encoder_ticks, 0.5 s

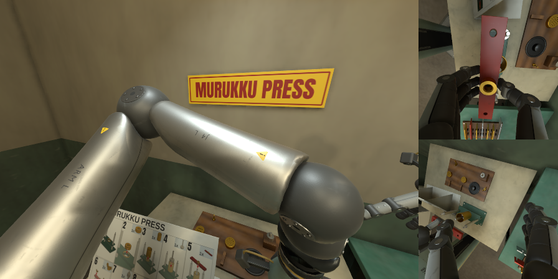R joints 151 53 -125 103 -71 45 -149, 514 -254 1145, 15 38 -91, 42 -86 -29, 126, tips 0 -75 145, 23 74 147, 0 74 147, -23 74 147. L joints 129 7 -94 121 -69 32 29, 330 -41 1011, 1 0 -100, 100 0 1, 25, tips 0 22 144, 23 -21 147, 0 -21 146, -23 -21 146. Torso joints 646. Base. Head 22 19. Camera 140 33 1416, 88 36 -32, 38 -93 0
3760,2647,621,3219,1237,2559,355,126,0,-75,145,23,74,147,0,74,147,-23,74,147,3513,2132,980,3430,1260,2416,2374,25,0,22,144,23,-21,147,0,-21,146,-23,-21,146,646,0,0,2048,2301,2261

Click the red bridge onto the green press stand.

3761,2648,621,3219,1236,2559,355,126,0,-75,145,23,74,147,0,74,147,-23,74,147,3510,2131,986,3438,1263,2416,2387,11,0,-15,123,23,1,138,0,1,138,-23,2,138,646,0,0,2048,2301,2261
